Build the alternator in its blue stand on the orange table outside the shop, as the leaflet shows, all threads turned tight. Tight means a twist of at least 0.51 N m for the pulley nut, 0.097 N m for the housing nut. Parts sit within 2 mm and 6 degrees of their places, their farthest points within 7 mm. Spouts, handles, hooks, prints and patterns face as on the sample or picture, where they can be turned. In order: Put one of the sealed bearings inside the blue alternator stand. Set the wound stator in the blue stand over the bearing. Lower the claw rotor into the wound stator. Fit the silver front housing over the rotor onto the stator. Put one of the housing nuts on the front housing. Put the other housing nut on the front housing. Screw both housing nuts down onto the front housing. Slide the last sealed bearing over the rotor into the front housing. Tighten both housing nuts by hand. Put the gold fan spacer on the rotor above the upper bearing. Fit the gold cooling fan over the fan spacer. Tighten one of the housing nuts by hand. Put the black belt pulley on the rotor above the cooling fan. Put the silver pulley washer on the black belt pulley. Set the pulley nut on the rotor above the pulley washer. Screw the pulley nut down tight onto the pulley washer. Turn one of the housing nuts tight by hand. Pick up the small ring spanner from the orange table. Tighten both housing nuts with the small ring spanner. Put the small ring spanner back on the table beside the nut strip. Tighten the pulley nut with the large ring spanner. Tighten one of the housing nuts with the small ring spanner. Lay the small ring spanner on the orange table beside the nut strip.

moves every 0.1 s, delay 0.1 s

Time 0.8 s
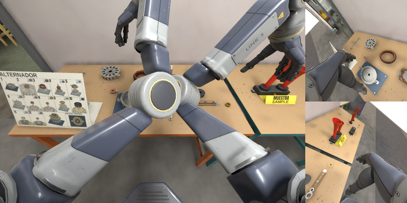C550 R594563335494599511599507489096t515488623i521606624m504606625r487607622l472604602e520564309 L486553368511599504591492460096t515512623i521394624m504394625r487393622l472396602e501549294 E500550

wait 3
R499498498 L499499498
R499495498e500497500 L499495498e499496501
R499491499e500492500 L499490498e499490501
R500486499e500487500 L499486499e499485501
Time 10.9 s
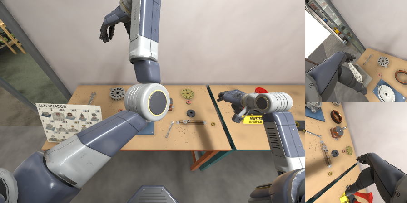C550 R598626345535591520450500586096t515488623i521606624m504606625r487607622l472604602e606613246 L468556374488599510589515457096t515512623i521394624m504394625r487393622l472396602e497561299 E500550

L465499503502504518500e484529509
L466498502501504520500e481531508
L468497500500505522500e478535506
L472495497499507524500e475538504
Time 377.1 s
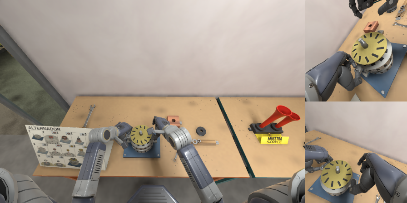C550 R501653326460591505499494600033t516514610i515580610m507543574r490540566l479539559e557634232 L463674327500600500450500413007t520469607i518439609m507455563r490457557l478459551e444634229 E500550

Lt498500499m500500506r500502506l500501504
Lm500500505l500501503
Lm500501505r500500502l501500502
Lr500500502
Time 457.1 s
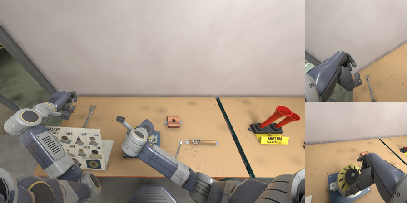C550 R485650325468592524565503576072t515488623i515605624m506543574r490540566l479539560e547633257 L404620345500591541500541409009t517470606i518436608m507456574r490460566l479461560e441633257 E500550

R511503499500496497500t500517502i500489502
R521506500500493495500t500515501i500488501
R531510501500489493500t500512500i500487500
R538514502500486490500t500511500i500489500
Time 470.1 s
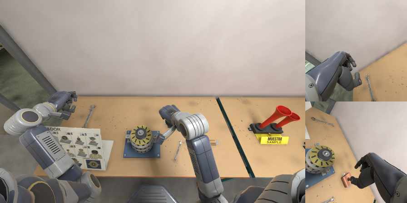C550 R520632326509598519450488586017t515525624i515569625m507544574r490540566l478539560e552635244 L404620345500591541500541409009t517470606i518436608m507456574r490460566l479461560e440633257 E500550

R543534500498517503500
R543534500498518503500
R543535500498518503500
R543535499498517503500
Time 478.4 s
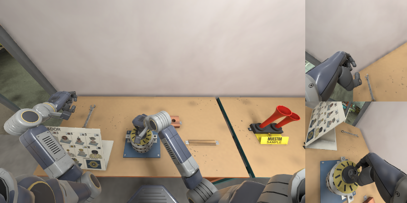C550 R484655326500600500424500565007t515532625i515562625m507545562r490543556l478542551e546634252 L404620345500591541500541409009t517470606i518436608m507456574r490460566l479461560e441633257 E500550

hold
Rt501513496i501490497
hold
hold
R500499500500522500500e497501493
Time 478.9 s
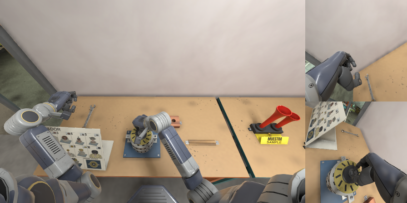C550 R484656326500600500424500565007t515532625i515562625m507545562r490543556l478542551e546634252 L404620345500591541500541409009t517470606i518436608m507456574r490460566l479461560e441633257 E500550

R500499500500543500500t502520493i503483494m500500501r500500501e491501487
R501499499501552500500t503527489i504476490
R501499499501554500500e480496499
R501499500501555500500r500500499
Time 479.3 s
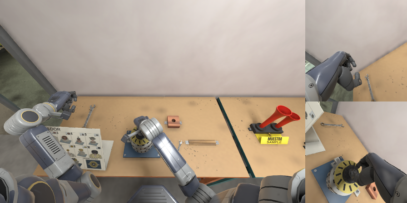C550 R484656326500600500464500593006t515533624i516562625m507545563r490543557l478542551e543634248 L404620345500591541500541409009t517470606i518436608m507456574r490460566l479461560e441633257 E500550

R500499499501553500500
R501498499501535500500t506526490
hold
hold
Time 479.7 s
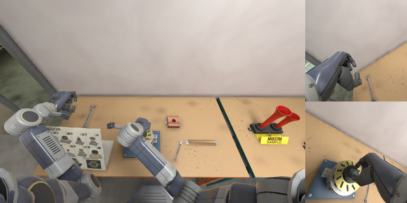C550 R484656326500600501533499595005t512533624i518561625m507545563r490543556l478542551e532631251 L404620345500591541500541409009t517470606i518436608m507456574r490460566l479461560e441633257 E500550

R501499499500501500500t508526490
R501499500
hold
Rt506521492i501480492
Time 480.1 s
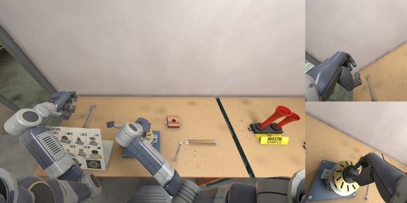C550 R484656326500600501535499594005t514533624i518561625m507545563r490543556l478542551e531631251 L404620345500591541500541409009t517470606i518436608m507456574r490460566l479461560e441633257 E500550

Rt502508498i500492498
Rt500499500i501501500
R501499499t500498500i501502500
Rt500498500i501503500
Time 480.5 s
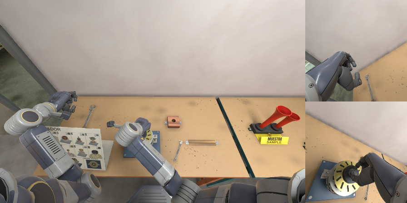C550 R484656326500600501535499594008t514531625i518562626m507545563r490543556l478542551e531631251 L404620345500591541500541409009t517470606i518436608m507456574r490460566l479461560e441633257 E500550

R501499499499500500500t500497500i500504500
R501500499498498500500t501494500i499505500m500499504r500500503l500500502
R501500499499480500500t501496500i498503500m500498507r500499504l500499503
R502500499500460500500i497502500m500498507r500496505l501497504
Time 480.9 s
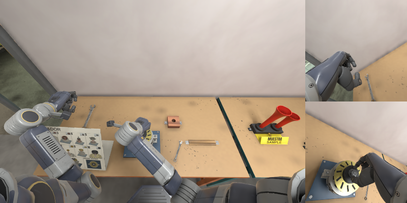C550 R484656326500600500534500594014t514527625i518567626m507545564r490543557l478542552e531631251 L404620345500591541500541409009t517470606i518436608m507456574r490460566l479461560e441633257 E500550

R502500498500450500500m499500506r500498505l501498505
R502499498500448501500r500500504l500500503
R501499499500448501500m500500502r500501503l500500503
R500499500500449501500m500500502r500500502
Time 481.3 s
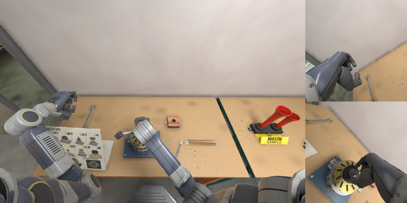C550 R484656326501600499468501595016t514525624i515569626m506543572r490541563l479539557e542634248 L404620345500591541500541409009t517470606i518436608m507456574r490460566l479461560e441633257 E500550

R500499500500449501500
R500500499500448501500r500499501l501500501e486495521
R501500499500448501500
R501499498500447501500l500500501
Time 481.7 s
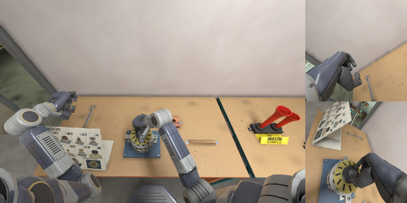C550 R484656326501600499411501546016t514525624i515569626m506543574r490540565l479539559e541633253 L404620345500591541500541409009t517470606i518436608m507456574r490460566l479461560e441633257 E500550

R501498499500447501500
R501498499500447501500
R501499499500448500500
R501499498500448500500
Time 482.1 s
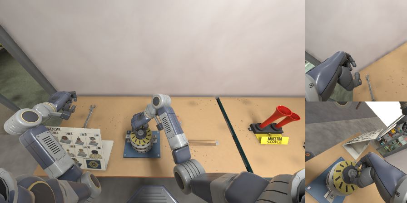C550 R484656326500600499405500469016t514525624i515569626m506543574r490540566l478539560e534626270 L404620345500591541500541409009t517470606i518436608m507456574r490460566l479461560e441633257 E500550

R501499498500448500500
R501499498500449501500
R502499499500466501500
R502500499500486500500
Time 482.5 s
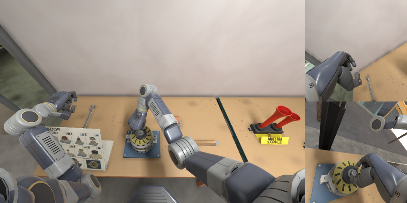C550 R484656325501600500454500411016t514525624i515569626m506543574r490540566l478539560e529615286 L404620345500591541500541409009t517470606i518436608m507456574r490460566l479461560e441633257 E500550

hold
hold
R500499498500501501500t501503500i500497500
R500500498501501501500t501506500i500494500
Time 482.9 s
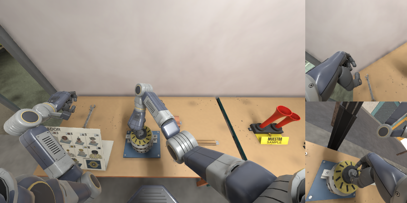C550 R484656326501600499465500406016t514525624i515569626m506543574r490540566l478539560e528612289 L404620345500591541500541409009t517470606i518436608m507456574r490460566l479461560e441633257 E500550

hold
R501500499500503500500t500505500i500494500
R501500499500521500500t500499500i501494500e503512487
R501500499500541501500i500496500
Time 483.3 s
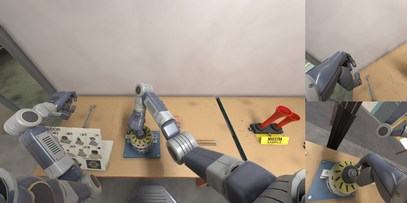C550 R484656325500600500463500407009t515529625i515563626m506543574r490540566l478539560e528613288 L404620345500591541500541409009t517470606i518436608m507456574r490460566l479461560e441633257 E500550

R501500499500551501500t501511497i501490497m500500499r500500499l500500499
R502500499500553500500t502522493i502483493m500500497r500500497l501500497
R502500499500553500500t503529489i504476489
R501500499500553500500t504527490m500500497r500500497l501501497
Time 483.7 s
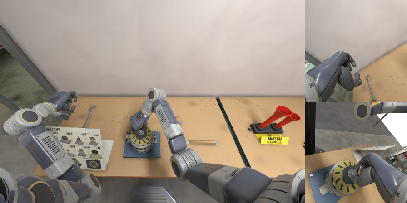C550 R484656326500600500413500451007t514530624i516560626m506543573r490540565l479539558e533624274 L404620345500591541500541409009t517470606i518436608m507456574r490460566l479461560e441633257 E500550

R501499498500552500500i503476489m500500497r500500497
R501499497500552500500t508526491m500500497r500500497l500500498
R501499498500552500500m500500497r500500497l500500498
R501499499500552500500
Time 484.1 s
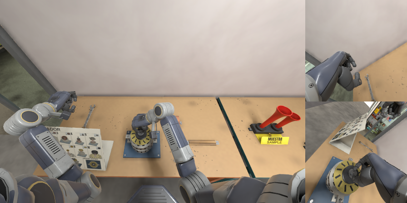C550 R484656325500600500404500528006t512531624i516560625m506544569r490540561l479540555e540632256 L404620345500591541500541409009t517470606i518436608m507456574r490460566l479461560e441633257 E500550

R500500499500551500500m500500497r500501497l500501498
R499500498500551500500
R499499498500551500500m500500497l500501498
R499499498500552499500r499501499e481496501
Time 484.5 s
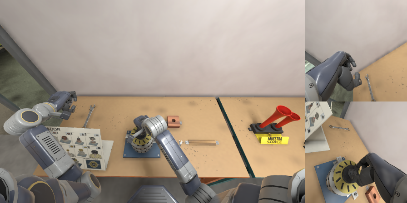C550 R484656326499600499451500587006t516531624i515560625m506544566r491541558l479540553e543634248 L404620345500591541500541409009t517470606i518436608m507456574r490460566l479461560e440633257 E500550

R498499498500552499500
R498499498501550499500m500501498r500502499l500501499
R498499498501533499500
hold
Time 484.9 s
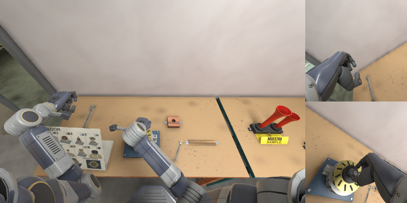C550 R485656326499600500525500597006t516531624i515560625m506544563r490542556l478541551e534632250 L404620345500591541500541409009t517470606i518436608m507456574r490460566l479461560e441633257 E500550

R499499499500502500500
hold
hold
Rt503521493i504480493
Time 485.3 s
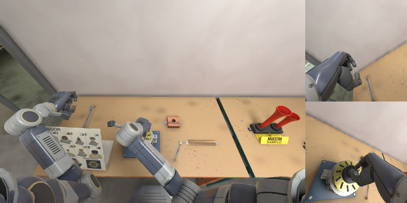C550 R484656326499600501536500593006t516531624i515560625m506545562r490543556l478542551e531631251 L404620345500591541500541409009t517470606i518436608m507456574r490460566l479461560e441633257 E500550

Rt501508498i501492498
Rt500499500i499500500
Rt500498500i499501499
R499499499499500499500t501497500i500502500
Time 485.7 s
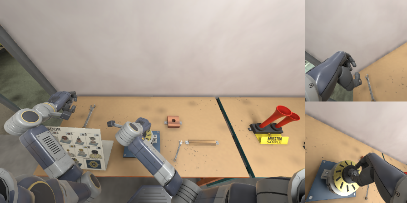C550 R484656326499600501536500593008t516530625i515562626m506545562r490543556l478542551e531631251 L404620345500591541500541409009t517470606i518436608m507456574r490460566l479461560e441633257 E500550

R500499499499497499500t501496500i500503500
R501500499499478499500t500495500i500506500m500500502r500498503l500499501
R502501498500458500500t499497500i500504500m500499507r500498506l501498505
R502500498500449501500m500499506r500498506l500498504
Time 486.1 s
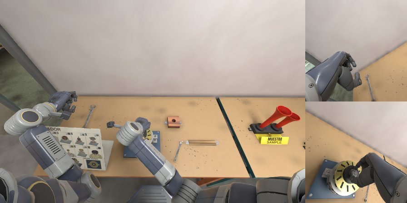C550 R484656326501600499523501597015t516526625i515566626m506545563r490542557l478542551e534631251 L404620345500591541500541409009t517470606i518436608m507456574r490460566l479461560e441633257 E500550

R502499499500448501500t499500500m500500506r500500502l501498504
R501499500500449501500m500501504r500500502l500499504
R500499499500449501500m500501503r500500502
R500499499500449501500m500500502l500500502
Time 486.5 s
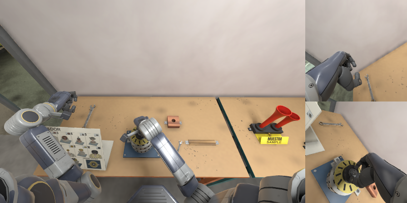C550 R484657326501600499449502586017t515524625i515568626m506544571r491541562l479539557e543634249 L404620345500591541500541409009t517470606i518436608m507456574r490460566l479461560e440633257 E500550

R500499499500448501500m500500502r500500502l501500501e486495522
R501499499500447501500r500500502
R501499499500447501500m500500502l500500501
R501499499500448501500
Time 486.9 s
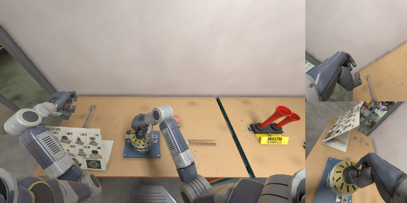C550 R484656326501600499404501526017t515524625i515568626m507544573r491540565l479539559e539632257 L404620345500591541500541409009t517470606i518436608m507456574r490460566l479461560e441633257 E500550

R501499499500448501500
R501499499500447500500
R501499498500447500500
R501499498500448501500e485471537
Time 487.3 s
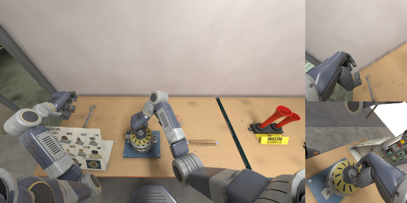C550 R484656326501600499413500450017t515524625i515568626m507544574r491540566l478539560e533623275 L404620345500591541500541409009t517470606i518436608m507456574r490460566l479461560e441633257 E500550

R501499498500450501500
R501499499500468500500
R502499499500488500500
hold
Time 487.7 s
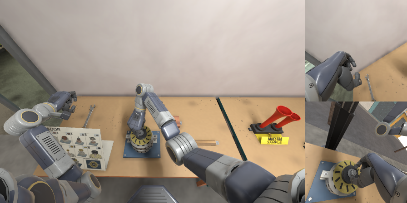C550 R484656325501600499463500407017t515524625i515568626m507544574r491540566l478539560e528613288 L404620345500591541500541409009t517470606i518436608m507456574r490460566l479461560e441633257 E500550

hold
hold
hold
R500500499t500506500i500494500
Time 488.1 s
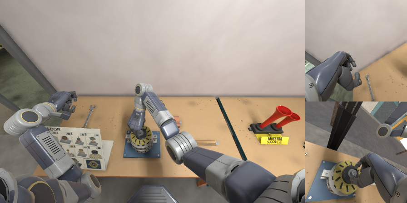C550 R484656325501600499465500406017t515524625i515568626m507544574r491540566l478539560e527612288 L404620345500591541500541409009t517470606i518436608m507456574r490460566l479461560e441633257 E500550

R501501499501501501500
R501501499501500501500t500506500i500493500
R502500499500503500500t500505500i500493500
R501499498500521500500t500504499i500494499
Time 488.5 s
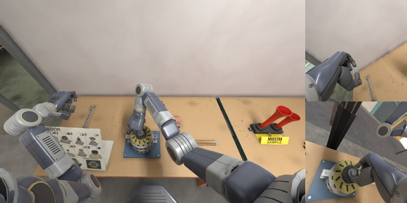C550 R484656326500600500464500407009t515530625i515563626m507544575r491540566l478539560e528613288 L404620345500591541500541409009t517470606i518436608m507456574r490460566l479461560e441633257 E500550

R501500498500541500500t501514496i502486495m500500497r499500498l501501498
R501500499500551500500t503523491i504478490r500500497
R501500499500553500500t504527490i505476489m500500497r500500497l501500497
R501500499500552500500t504527489i505475489m500500497r500500497l500500497
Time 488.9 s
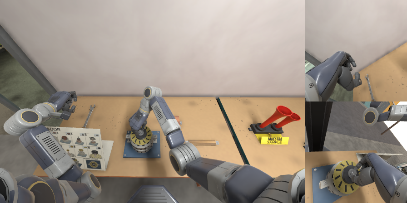C550 R484656325500600500423500436007t514531625i515560626m507544572r490540564l479540558e532621278 L404620345500591541500541409009t517470606i518436608m507456574r490460566l479461560e441633257 E500550

R501499499500552500500t504527490m500500497r500500497
R501499498500552500500m500500497r500500497l500500498
R501500498500552500500m500500497r500500497l501501498
R500500498500552500500
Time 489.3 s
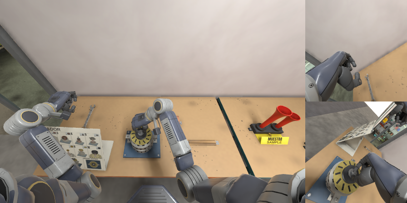C550 R484656326500600500400500509006t514531624i515560625m507544569r490540560l479540555e538631261 L404620345500591541500541409009t517470606i518436608m507456574r490460566l479461560e441633257 E500550

R500500498501552500500m500500497r500501498l500501498
R500500498501551500500
R500500498500550500500m500500497r499501498l500501498
R499500498500550500500e490499496
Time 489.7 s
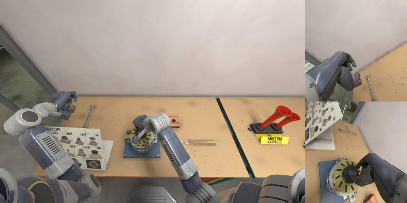C550 R484657326500600500435500576006t514531624i515560625m507545565r491541558l479541552e544634249 L404620345500591541500541409009t517470606i518436608m507456574r490460566l479461560e441633257 E500550

R499500498500551499500
R499499498500552499500t505527490m500501499r500502499l500500499
R498499498500550499500
R498499498500533499500
